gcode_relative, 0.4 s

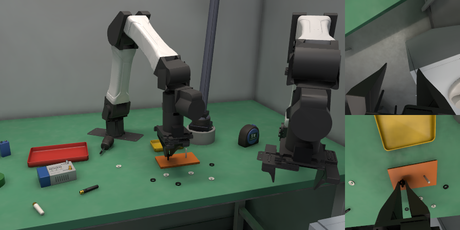R 204 -45 33, -1 -1 -100, -60 80 0, 14. L 396 295 111, -1 -2 -100, 0 100 -2, 75. Camera 1029 255 443, -90 -31 -32, -33 94 1

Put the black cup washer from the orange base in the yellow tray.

T1 G91 G1 X0.2 Y0.1 Z27.4 A0.1 B-0.1 C0.0 S12.1
